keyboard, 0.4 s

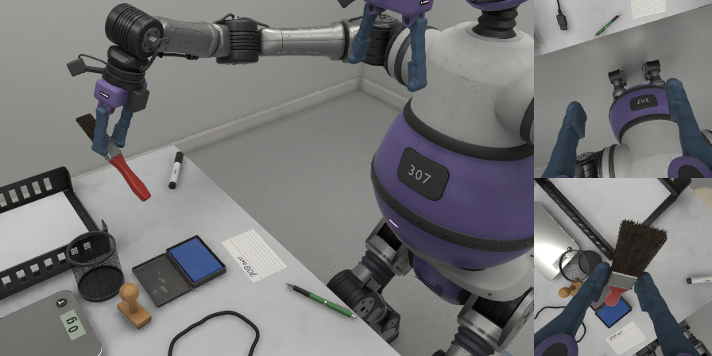R -281 475 749, -34 93 -11, 36 24 90, 33. L 174 293 665, 0 100 0, -59 0 80, 100. Camera 697, 0 60 80, 100 -1 0

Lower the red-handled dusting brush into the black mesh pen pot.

R> a5 r20 s47 i5 q7 j13 x10
